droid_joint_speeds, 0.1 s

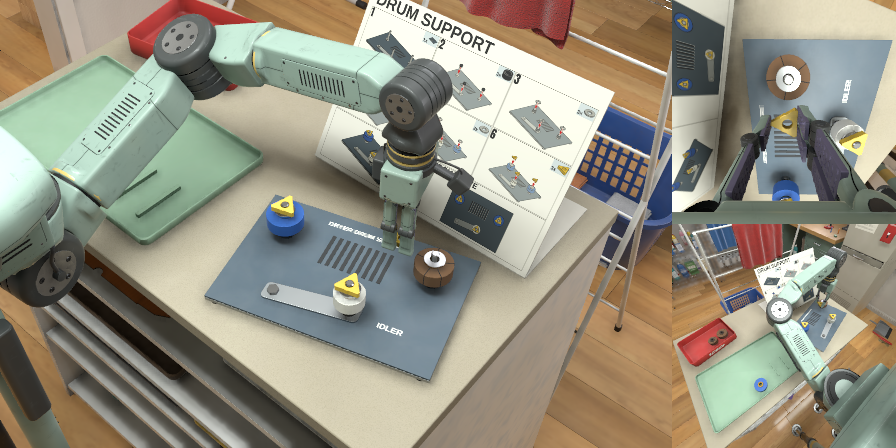R joints -6 113 79 89 68 101 -13, 609 -349 97, 0 0 -100, -96 -28 0, 32. Torso joints 578. Base. Camera -75 -801 980, 52 44 -73, 65 -76 0

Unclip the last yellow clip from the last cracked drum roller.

[-0.19, -0.20, 0.13, 0.39, 0.16, -0.24, -0.10, 0.81, 0.001, 0.000, 0.000, 0.00]
